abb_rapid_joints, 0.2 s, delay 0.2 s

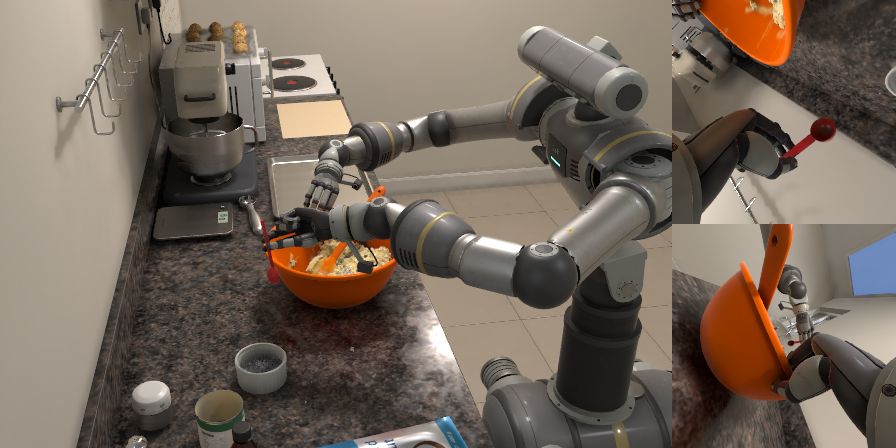R joints 65 55 -56 88 -39 48 79, 634 -161 1018, 43 56 -71, -10 81 57, 0, tips 13 30 104, 18 41 105, 3 43 105, -10 47 102, -24 41 92. L joints 98 45 -90 103 11 -43 -21, 750 145 1136, 94 35 -3, -33 90 28, 7, tips 12 -29 104, 20 -49 105, 5 -49 104, -8 -36 47, -18 -35 43. Torso joints 236. Camera 766 1288 1769, -10 -88 -46, -99 13 -3
T_ROB_R: MoveAbsJ [64.9,54.9,-55.9,88.1,-39.0,48.0,78.5], vmax, fine, tool0;
T_ROB_R: g_MoveTo 0.0;
T_ROB_R: Set_thumb [12.8,29.5,104.2];
T_ROB_R: Set_index [17.6,40.6,104.7];
T_ROB_R: Set_middle [3.3,43.3,105.3];
T_ROB_R: Set_ring [-10.4,46.9,102.4];
T_ROB_R: Set_little [-23.7,40.7,91.6];
T_ROB_L: MoveAbsJ [98.4,45.5,-90.1,103.4,11.1,-43.2,-21.2], vmax, fine, tool0;
T_ROB_L: g_MoveTo 7.4;
T_ROB_L: Set_thumb [12.2,-28.8,104.4];
T_ROB_L: Set_index [19.7,-48.6,105.4];
T_ROB_L: Set_middle [4.7,-49.1,104.4];
T_ROB_L: Set_ring [-8.2,-36.3,46.6];
T_ROB_L: Set_little [-18.3,-34.8,42.8];
Set_torso [236.2];

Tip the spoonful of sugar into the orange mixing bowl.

T_ROB_R: MoveAbsJ [64.8,54.7,-56.0,87.9,-38.9,48.0,78.5], vmax, fine, tool0;
T_ROB_R: Set_thumb [16.0,39.6,101.1];
T_ROB_R: Set_index [17.6,36.8,102.8];
T_ROB_R: Set_middle [3.7,39.1,103.2];
T_ROB_R: Set_ring [-9.9,43.4,101.3];
T_ROB_R: Set_little [-23.4,40.6,91.6];
T_ROB_L: MoveAbsJ [95.8,48.8,-90.4,90.4,16.8,-26.2,-18.8], vmax, fine, tool0;
T_ROB_L: g_MoveTo 0.0;
T_ROB_L: Set_thumb [13.8,-42.0,99.8];
T_ROB_L: Set_index [18.5,-41.8,102.8];
T_ROB_L: Set_middle [4.7,-44.0,102.5];
T_ROB_L: Set_ring [-8.2,-36.0,46.7];
T_ROB_L: Set_little [-18.1,-34.8,42.8];
